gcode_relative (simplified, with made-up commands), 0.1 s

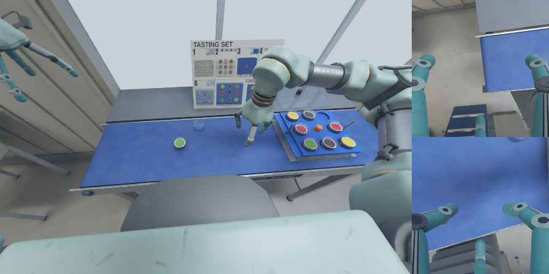R 394 -189 104, 0 -1 -100, -78 -63 1, 78, tips 0 -47 146, 40 23 146, -41 24 147. L 520 458 271, 0 0 -100, 39 -92 0, 142, tips 0 82 147, 71 -41 147, -71 -41 147. Base. Camera 99 -5 509, 58 -5 -81, -8 -100 0

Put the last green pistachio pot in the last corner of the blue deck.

T1 G91 G1 X2.6 Y24.2 Z-3.4 A0.0 B0.0 C0.0 S78.1
T2 G91 G1 X0.0 Y0.4 Z-0.2
